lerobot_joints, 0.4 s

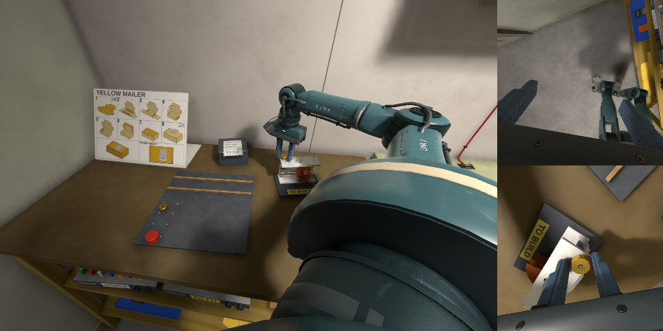R joints 31 87 -30 85 -92 91 -95, 376 -573 114, 0 0 -100, 100 3 0, 32. L joints -14 126 26 89 125 -98 14, 402 421 359, 0 0 -100, 0 -100 0, 110. Torso joints 378. Base. Head -48 37. Camera 87 -65 500, 53 -59 -60, -74 -67 0
{"right_j1.pos": 31.1, "right_j2.pos": 87.0, "right_j3.pos": -30.4, "right_j4.pos": 85.4, "right_j5.pos": -92.4, "right_j6.pos": 90.8, "right_j7.pos": -95.0, "right_grip.pos": 29, "left_j1.pos": -13.7, "left_j2.pos": 125.8, "left_j3.pos": 26.0, "left_j4.pos": 88.7, "left_j5.pos": 124.8, "left_j6.pos": -98.4, "left_j7.pos": 13.9, "left_grip.pos": 100, "t1.pos": 377.8, "forward.pos": 0.0, "left.pos": 0.0, "turn_left.pos": 0.0, "pan.pos": -48.0, "tilt.pos": 36.9}

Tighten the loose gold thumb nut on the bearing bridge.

{"right_j1.pos": 31.0, "right_j2.pos": 87.1, "right_j3.pos": -30.2, "right_j4.pos": 85.4, "right_j5.pos": -92.3, "right_j6.pos": 90.8, "right_j7.pos": -139.4, "right_grip.pos": 12, "left_j1.pos": -13.7, "left_j2.pos": 125.8, "left_j3.pos": 26.0, "left_j4.pos": 88.7, "left_j5.pos": 124.8, "left_j6.pos": -98.4, "left_j7.pos": 13.9, "left_grip.pos": 100, "t1.pos": 377.8, "forward.pos": 0.0, "left.pos": 0.1, "turn_left.pos": 0.0, "pan.pos": -48.0, "tilt.pos": 36.9}
